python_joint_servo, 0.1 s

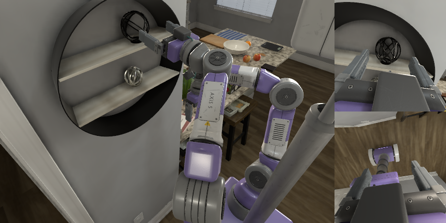R joints 3 7 21 94 -21 86 22, 384 -174 1375, 0 0 -100, 0 -100 0, 94. L joints -63 8 -3 78 -96 57 69, 432 -3 1776, 99 0 14, 0 -100 0, 94. Torso joints 405. Camera -29 392 2006, 54 -51 -67, -69 -72 -1
right.servo_j([0.044, 0.118, 0.375, 1.647, -0.373, 1.509, 0.378])
right.gripper.move(0.094)
left.servo_j([-1.104, 0.133, -0.050, 1.360, -1.671, 1.002, 1.208])
left.gripper.move(0.094)
torso.move(0.405)

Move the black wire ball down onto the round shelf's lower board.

right.servo_j([0.043, 0.120, 0.374, 1.643, -0.374, 1.511, 0.378])
left.servo_j([-1.077, 0.149, -0.064, 1.350, -1.671, 0.963, 1.220])
